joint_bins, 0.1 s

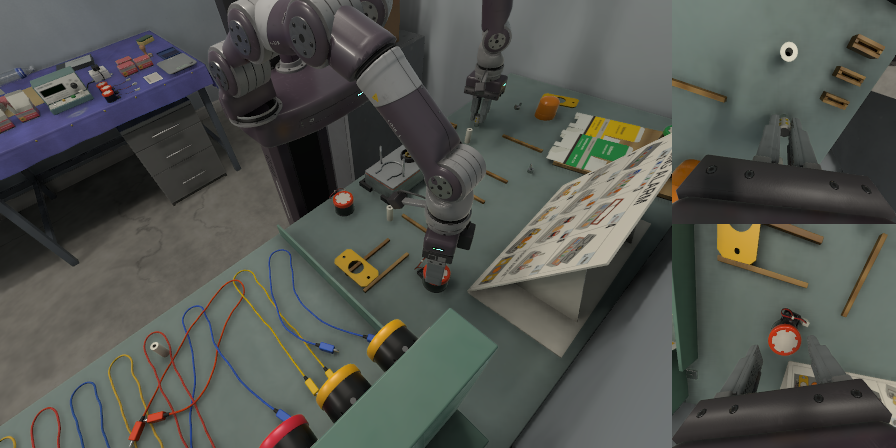R joints -6 54 14 63 1 48 -21, 574 -136 76, 0 1 -100, -45 89 1, 63. L joints 36 26 37 106 -1 10 65, 312 375 34, 0 0 -100, -98 -18 0, 16. Torso joints 763. Base. Camera 764 -455 618, -56 34 -75, 63 76 -13

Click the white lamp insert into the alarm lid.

128 128 128 128 128 128 128 171 127 122 126 132 128 132 128 1 128 128 128 128
